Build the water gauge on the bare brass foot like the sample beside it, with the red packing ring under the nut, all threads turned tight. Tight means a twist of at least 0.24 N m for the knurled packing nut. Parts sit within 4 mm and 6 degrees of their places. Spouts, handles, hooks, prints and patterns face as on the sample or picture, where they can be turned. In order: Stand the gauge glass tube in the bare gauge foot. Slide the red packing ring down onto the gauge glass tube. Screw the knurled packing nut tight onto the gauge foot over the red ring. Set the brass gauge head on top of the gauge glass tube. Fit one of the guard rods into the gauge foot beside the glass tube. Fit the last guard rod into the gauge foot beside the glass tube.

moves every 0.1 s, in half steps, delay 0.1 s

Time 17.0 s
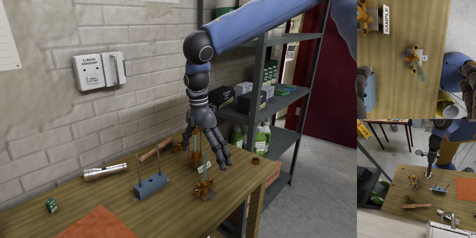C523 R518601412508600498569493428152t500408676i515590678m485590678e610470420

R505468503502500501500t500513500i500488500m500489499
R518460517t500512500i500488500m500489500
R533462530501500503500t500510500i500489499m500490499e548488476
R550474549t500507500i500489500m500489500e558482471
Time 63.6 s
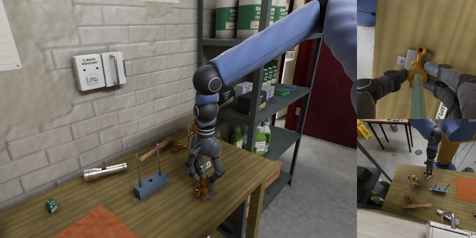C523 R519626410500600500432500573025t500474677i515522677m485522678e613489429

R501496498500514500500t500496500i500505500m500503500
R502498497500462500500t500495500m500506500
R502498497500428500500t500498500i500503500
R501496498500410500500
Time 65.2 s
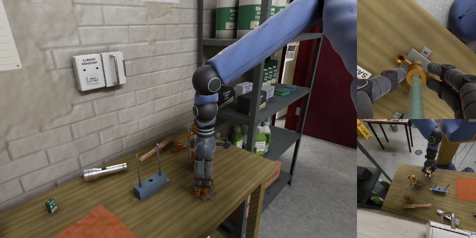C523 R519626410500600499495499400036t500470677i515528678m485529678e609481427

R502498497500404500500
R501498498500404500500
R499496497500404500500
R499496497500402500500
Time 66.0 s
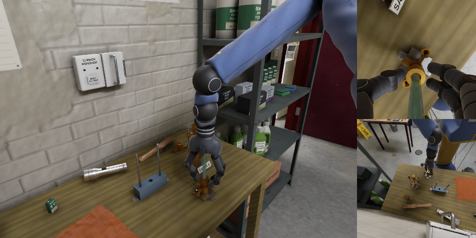C523 R519626410501600500600499492036t500470677i515528678m485529678e605475425

R499496497500402500500
R499496497499404502500
R502496497499404502500
R502496497500404500500
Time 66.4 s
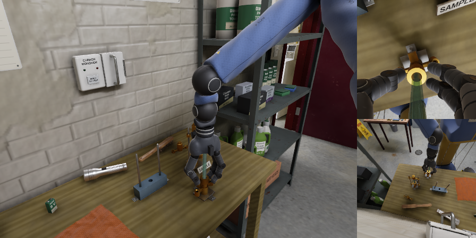C523 R519626410500600500580500560036t500470677i515528678m485529678e604472423

R501496498500402500500
R499498497500402500500t500505500i500495500m500495500
R499498497500402500500i500494500
R502496497500404500500t500505500i500494500m500495500
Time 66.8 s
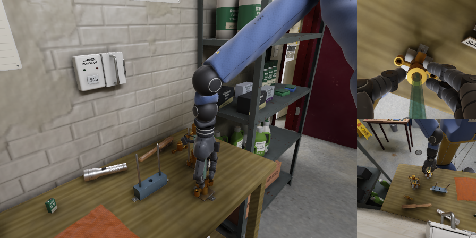C523 R519626410500600500529499596030t500473677i515525679m485526678e601469422

R502496497500422500500t500505500i500494500m500495500e496490495
R501498498500446500500t500501500i500494500m500495500
R501498498500470500500i500499500m500495500
Ri500500499m500498500
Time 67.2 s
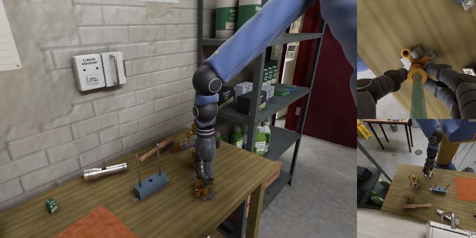C523 R519626411500600501485499599025t500474677i515521679m485521678e600467420

Rt500506498i500496498m500498499
R500496496500500500500t500510497i500492497m500496498
Rt500512496i500490497m500494497
R499496497500522500500t500516494i500486495m500490496
R501496498500552500500t500521492i500482494m500485495
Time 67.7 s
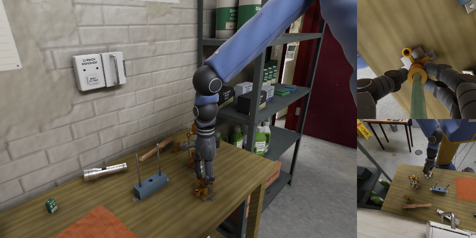C523 R519626410500600501486499599022t500476677i515521678m485520678e600467421

R501496498500578500500
R501496498500592500500t500523490i500481493m500485494
R501496498500596500500t500524490
R501496498503596499500
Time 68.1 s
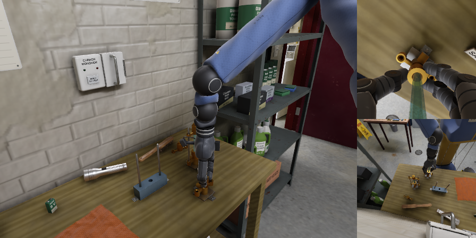C523 R519626410500600500544500590020t500477676i515520678m485518677e602470422

R501496498503596499500
R501496498500596500500
R503496499500598500500e512516507
R503496499501598498500
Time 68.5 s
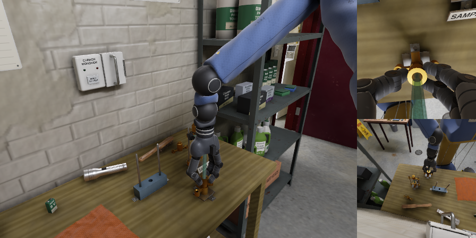C523 R519626410500600499595500530020t500476677i515520678m485518677e604473424

R504496498501596498500
R504496498503598499500
R504496498503598499500
R504496498500596500500
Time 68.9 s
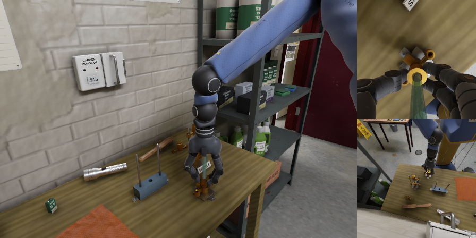C523 R519626410500600500595500467020t500476677i515520678m485518677e606476425

R504496498500596500500
R505496496501598498500
R505496496501598498500
R505496496501596498500
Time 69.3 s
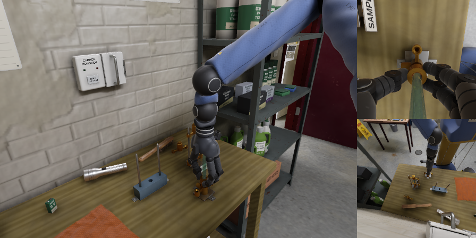C523 R519626411500600500550500413020t500476677i515520678m485518677e608479426

R505496496500596500500
R506496494500596500500
R506496494500596500500
R504496493501598498500
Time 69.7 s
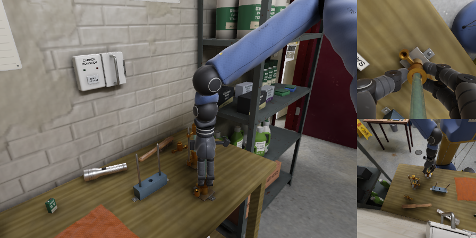C523 R519626411499600500480500402020t500476677i515520678m485518677e611483427

R504496493501596498500
R504496493500598500500
R504496493500596500500
R504496493498596499500
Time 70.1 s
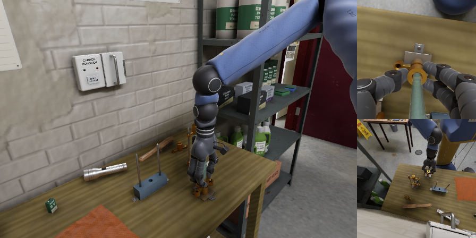C523 R519626411499600500420499440020t500477676i515520678m485518677e612485428

R502496492498596499500
R501496494500598500500
R501496494501598498500
R499496493501596498500t500517493i500487495m500490496
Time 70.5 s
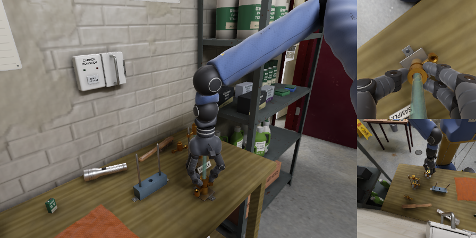C523 R519626411500600500401500517020t500477676i515520678m485519677e612488429

R499496493500596500500t500505498i500496499m500497499
R498496495500596500500t500499500i500501500m500501500
R500496496500578500500t500498500i500502500m500502500
R500496496500550500500t500497500i500503500m500503500
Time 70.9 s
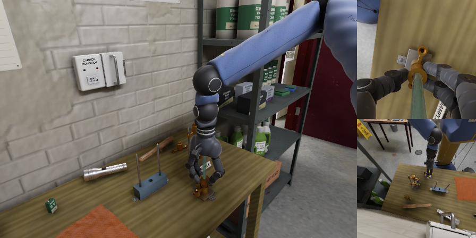C523 R519626411500600500429500571023t500475677i515521679m485520678e613489429

R499496497500502500500t500496500i500505500m500504500
R501496498500456500500t500494500i500508500m500506500
R501498498500424500500t500497500i500506500m500507500
R499498497500408500500i500503500m500504501
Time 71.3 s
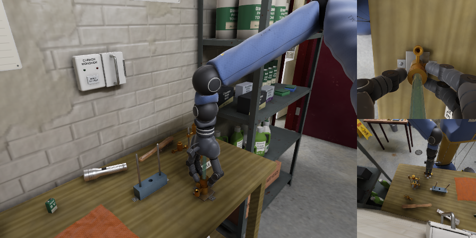C523 R519626410500600500423500564034t500470677i515527679m485526678e613489429

R499496497500404500500
R500496496500402500500
R502498497500402500500
R501498498499404502500
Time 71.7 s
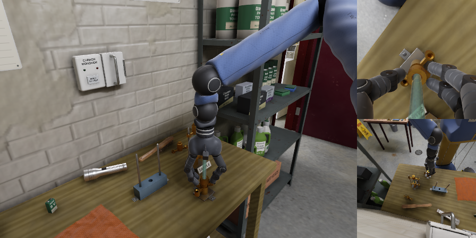C523 R519626410500600500400500496037t500470677i515529679m485529679e611486428

R501496498499404502500
R501496498500402500500
R501496498500402500500
R499498497500402500500
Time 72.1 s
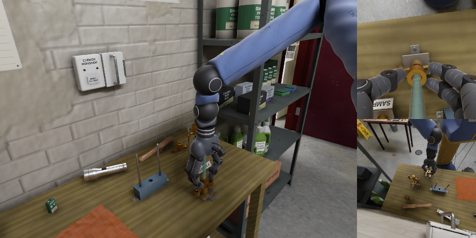C523 R519626411500600500428500431037t500470677i515529679m485529679e611483427

R500498496500404500500
R500496496500402500500
R501496498500402500500
R501496498500402500500
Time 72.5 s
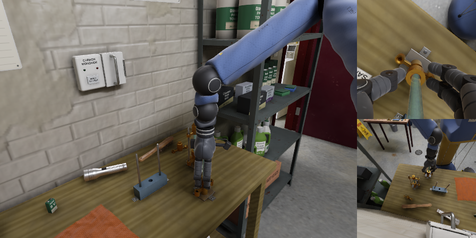C523 R519626410500600500492500400037t500470677i515529679m485529679e609481426

R501498498499402502500t500505500i500494500m500494500
R499498497499402502500
R501496498500404500500t500505500i500494500m500494500
R502496497500426500500t500500499i500494500m500494500
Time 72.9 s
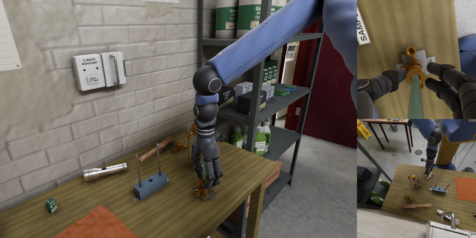C523 R519626411500600500560500420029t500473677i515525679m485524679e607478425

R500496496500452500500t500500499i500494499m500494499
R500498496500476500500i500494499m500494499
Ri500494500m500494500
Ri500499500m500499500
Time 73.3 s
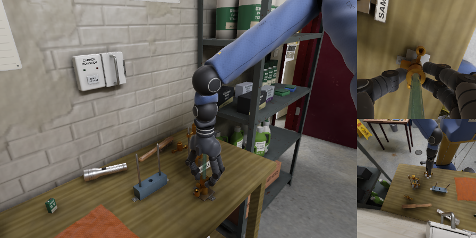C523 R519626411500600500582500443025t500472676i515519678m485519678e606477425

Rt500509498i500494498m500494498
R499496497500506500500t500518494i500488495m500488494
R499496497500532500500t500524491i500483493m500482492
R500496496500560500500t500522491
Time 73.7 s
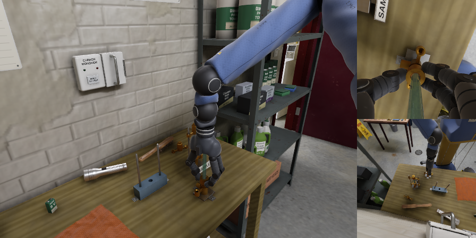C523 R519626411500600499579499439021t500474676i515517678m485518678e607478425

R502496497502582501500t500522491i500483493m500482493
R502496497502594501500
R502496497501598498500
R501496498501596498500
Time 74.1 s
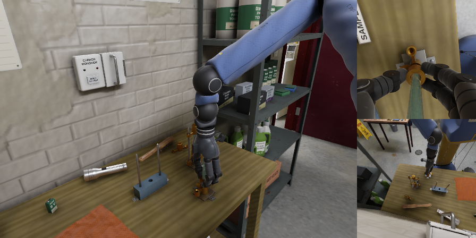C523 R519626410500600500529500404020t500474676i515516678m485518678e609481426

R501496498500578500500
R502496497500470500500
Ri500486494m500480492
hold
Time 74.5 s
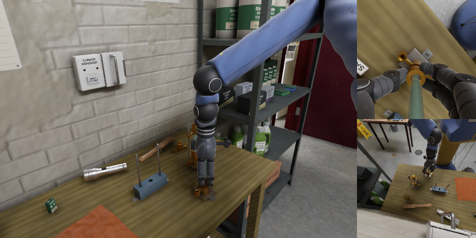C523 R519626411500600499514499401020t500474676i515516677m485518678e609481426

hold
hold
R499496497502512501500t500524491i500483493
R498496496502524501500t500525490i500482493m500480492
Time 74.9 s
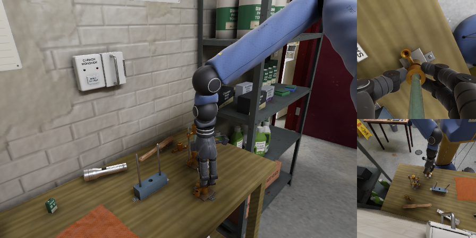C523 R519626411500600500513500401020t500474676i515516678m485517678e609481427

R498496496502530501500
R498496496500532500500m500479491
R497496498500532500500
R497496498502532501500
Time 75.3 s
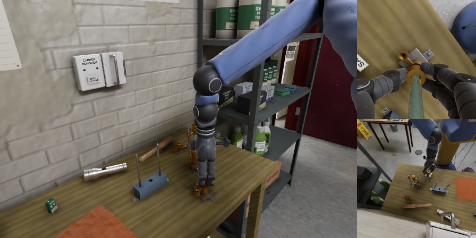C523 R519626410500600500493500400020t500474676i515515677m485518678e609482427

R497496498502520501500
Ri500486494
R494496499500504500500
hold
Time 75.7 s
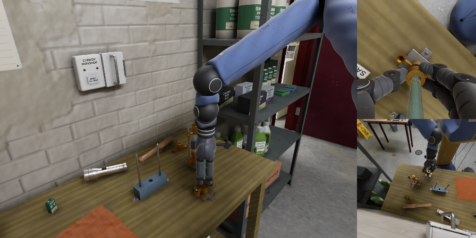C523 R520626410500600500482500402019t500474676i515513677m485518678e609482427

hold
R499498497500500500500
hold
hold
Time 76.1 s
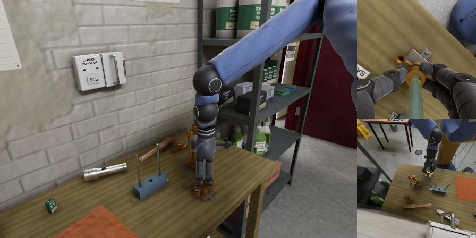C523 R520626410500600499483499401019t500474676i515513677m485518678e609482427

hold
R501496498500500500500
hold
hold
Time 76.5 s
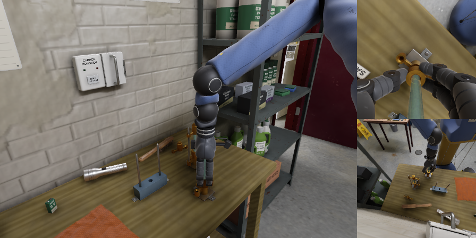C523 R520626410500600499484499401019t500475676i515513677m485518678e610482427

hold
Rt500524490i500488494
R498496496502504501500t500512496i500494497m500489496
R495496497502506501500t500499500i500501500m500500501
R494496499t500498500i500502500m500502500
Rt500497500i500503500m500503500
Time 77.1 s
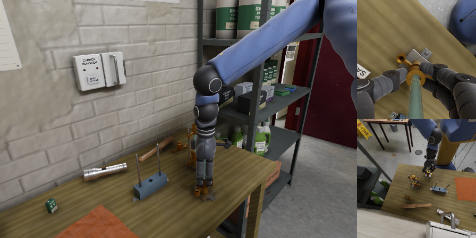C523 R520626410500600500482500402022t500473676i515515677m485520679e610482427

R494496499t500497500i500504500m500503499
Rt500492500i500515500m500511499
Rt500494500i500518500
Rt500498500i500517500m500507500
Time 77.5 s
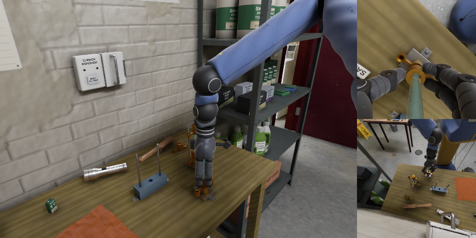C523 R519626410500600500482500402039t500466676i515526677m485528678e609482427

R501496498500502500500t500502500i500506500
Ri500500501
Ri500497501
hold
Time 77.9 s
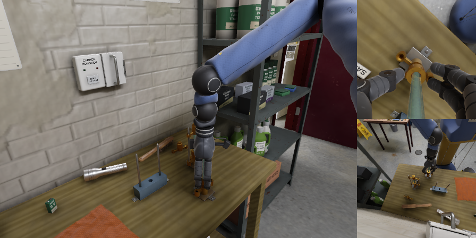C523 R519626411500600500481500402041t500468676i515532678m485531678e609482427

R500498496
hold
hold
R501494498
R499484497
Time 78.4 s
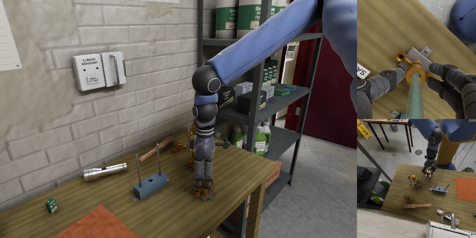C523 R519626411500600500481500402040t500468676i515531678m485531678e609482427

R495472497502498501500
R483462497500496500500
R469458501500494500500
R452454512500494500500
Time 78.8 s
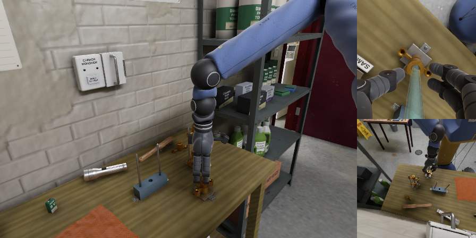C523 R514618411500600500484500401040t500468676i515531678m485531678e607477425

R441450524500492500500
R436450540500492500500
R436450556500492500500
R444456571500492500500
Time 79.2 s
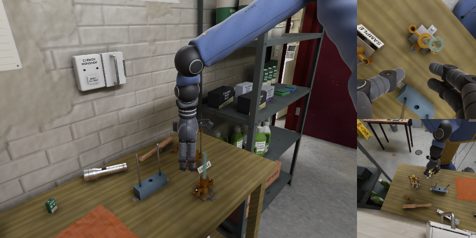C523 R502609420500600500489500401040t500468676i515531678m485531678e597469422

R451464583500490500500
R461472588502490501500
R470480593502492501500
R479490598502492501500
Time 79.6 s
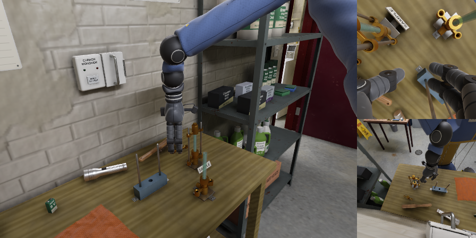C523 R493603439500600499496499400040t500468676i515531678m485531678e589466421

R484498601502490501500
R493506602502490501500
R500514601502492501500
R508524599503492502500
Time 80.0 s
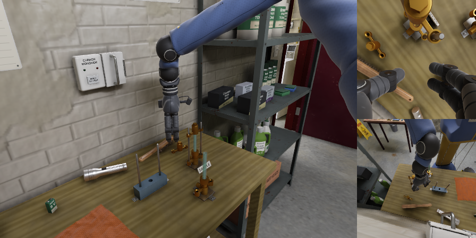C523 R491605462500600499503499400040t500468676i515531678m485531678e582468423

R513532595503490502500
R517540588502490501500
R520548583502492501500
R522552570503492499500
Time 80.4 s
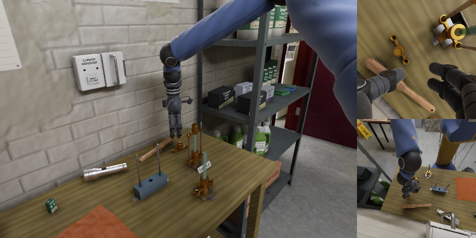C523 R494614482500600499510499401040t500468676i515531678m485531678e576474427

R522548551504494500500
R516538529503496502500
R510526510502496501500
R506512501
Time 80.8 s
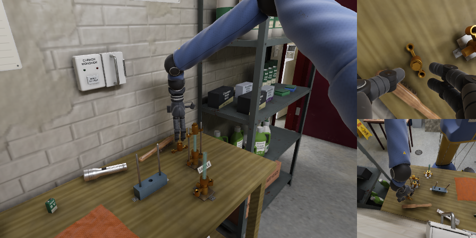C523 R497623490500600499514499401040t500468676i515531678m485531678e574479429

hold
hold
hold
R502508497
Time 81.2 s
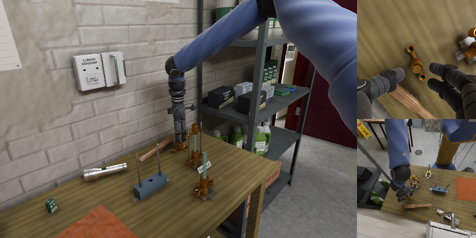C523 R497624490500600500514500401040t500468676i515531678m485531678e574480429

R502520497
R502526497
R502524497
R500520496
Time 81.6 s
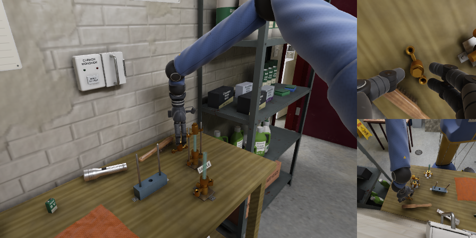C523 R498629490500600500514500401040t500468676i515531678m485531678e573483431

R500520496
R502518497
R501516498
R499508497
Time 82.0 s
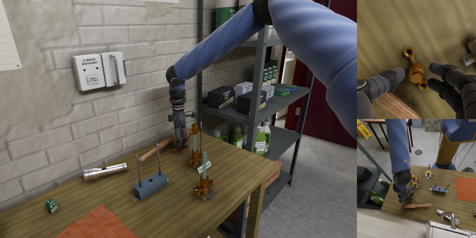C523 R498635490500600500514500401040t500468676i515531678m485531678e572485432

hold
hold
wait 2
Rt500503500i500495500m500496500
Rt500504500m500495500
